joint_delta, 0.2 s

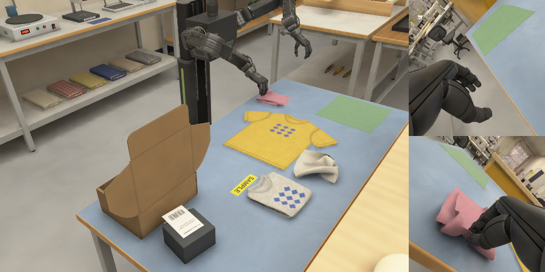R joints 107 32 -130 131 26 -76 120, 474 -97 26, 25 0 -97, 97 0 25, 0, tips 12 29 105, 17 40 105, 4 42 106, -11 38 103, -23 40 92. L joints 127 50 -124 118 72 -60 73, 526 189 152, 0 0 -100, -100 0 0, 40, tips 13 -13 105, 17 -65 106, 3 -66 106, -11 -66 102, -23 -68 92. Torso joints 615. Base. Camera 1368 -1589 882, -56 63 -55, 76 65 -4

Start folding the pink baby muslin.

R494495496506488489511500t502520493i499491497m500494497r500500500l500500500 L498500499501497501502499t500500500m500500500r500500500l500500500 T501 B500500500
